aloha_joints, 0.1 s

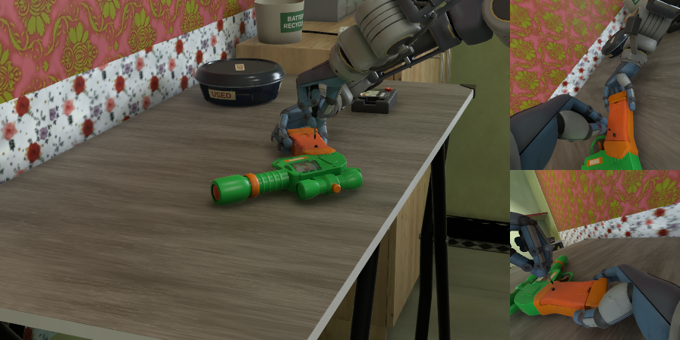R joints 32 80 31 45 42 67 -39, 861 -170 23, -26 85 -45, 96 29 0, 42, tips 13 10 105, 20 64 105, 5 65 105, -9 36 47. L joints -23 43 -11 87 80 18 -80, 828 -108 83, 11 -15 -98, -87 46 -17, 0, tips 12 -38 104, 20 -42 105, 5 -42 105, -8 -36 47. Torso joints 398. Camera 664 1172 446, 19 -93 -33, -98 -20 -2
[-0.410, 0.758, -0.184, 1.516, 1.402, 0.310, -1.402, 0.00, 0.012, -0.038, 0.104, 0.020, -0.042, 0.105, 0.005, -0.042, 0.105, -0.008, -0.036, 0.047, 0.551, 1.393, 0.543, 0.780, 0.740, 1.165, -0.688, 0.52, 0.013, 0.010, 0.105, 0.020, 0.064, 0.105, 0.005, 0.065, 0.105, -0.009, 0.036, 0.047, 0.398]

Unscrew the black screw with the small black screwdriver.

[-0.309, 0.830, -0.159, 1.368, 1.253, 0.644, -1.540, 0.00, 0.013, -0.045, 0.102, 0.019, -0.038, 0.104, 0.004, -0.038, 0.103, -0.008, -0.037, 0.047, 0.553, 1.392, 0.544, 0.781, 0.741, 1.165, -0.688, 0.33, 0.013, 0.026, 0.103, 0.019, 0.055, 0.104, 0.006, 0.057, 0.103, -0.009, 0.036, 0.047, 0.397]
